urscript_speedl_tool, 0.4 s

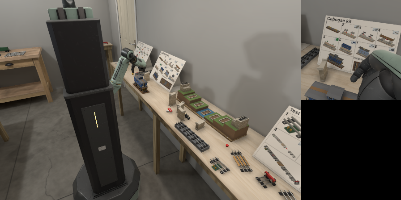R -111 494 1379, -21 86 46, 91 0 42, 46, tips 19 11 149, 20 100 150, 8 53 90, -14 48 79. Base. Camera 692, -1 50 87, 100 1 0

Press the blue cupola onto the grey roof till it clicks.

halt
